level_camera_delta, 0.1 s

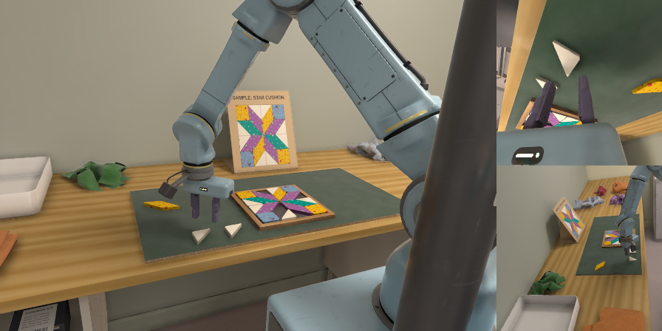R -99 348 693, 0 100 0, -94 0 33, 36. Base. Camera 405, 1 32 95, 100 -4 0

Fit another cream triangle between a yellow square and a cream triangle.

R487508487500499500500 B500500500
